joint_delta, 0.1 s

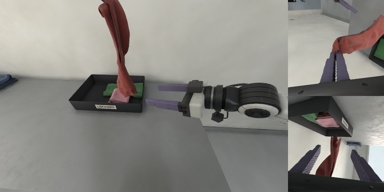R joints 76 60 -74 134 69 -31 -161, 434 -10 262, 42 82 -38, -89 46 0, 85. L joints 109 41 -54 67 115 -91 -115, 543 159 534, 33 -75 -57, -19 54 -82, 4. Torso joints 339. Base. Head 6 43. Camera 152 8 513, 73 7 -68, 10 -100 0

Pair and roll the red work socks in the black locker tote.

R496476499487477493516500 L500500500500500500499496 B500500500 E501500
